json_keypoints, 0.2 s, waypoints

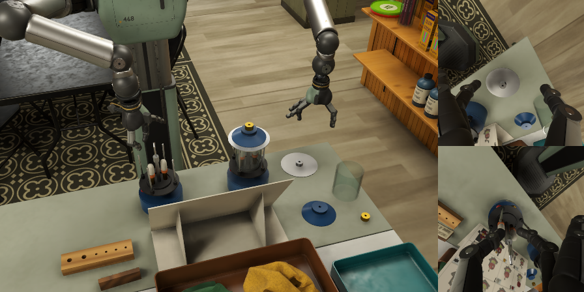R 438 -91 254, -8 8 -99, -78 61 11, 19, tips 0 -19 145, 23 101 131, 0 18 147, -23 102 129. L 377 560 159, 1 0 -100, 62 78 1, 106, tips 0 63 145, 23 -102 129, 0 -61 147, -23 -101 131. Base. Camera 1596 -135 1146, -75 20 -63, 27 96 -2
{"right": {"points": [448.3, -99.6, 373.0, 453.5, -102.6, 251.6, 422.7, -78.5, 256.0], "thumb": [0.0, -19.3, 145.3], "index": [23.0, 100.8, 130.8], "middle": [0.0, 17.9, 146.8], "ring": [-23.0, 102.4, 129.1]}, "left": {"points": [375.7, 559.7, 278.9, 416.1, 609.0, 159.3, 337.8, 510.3, 158.5], "thumb": [0.0, 62.5, 145.2], "index": [23.0, -102.1, 129.4], "middle": [0.0, -61.3, 146.6], "ring": [-23.0, -100.7, 130.9]}, "base": [0.0, 0.0, 0.000]}

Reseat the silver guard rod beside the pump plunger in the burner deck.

{"right": {"points": [436.6, -76.1, 370.4, 440.3, -80.6, 248.9, 419.0, -48.1, 253.4], "thumb": [0.0, -19.4, 145.2], "index": [23.0, 103.1, 128.6], "middle": [0.0, 17.7, 146.7], "ring": [-23.0, 102.4, 129.8]}, "left": {"points": [376.1, 559.6, 278.7, 416.5, 608.8, 159.1, 338.2, 510.3, 158.4], "thumb": [0.0, 62.4, 145.3], "index": [23.0, -101.9, 129.1], "middle": [0.0, -61.2, 146.7], "ring": [-23.0, -103.4, 128.3]}, "base": [0.2, -0.1, 0.000]}
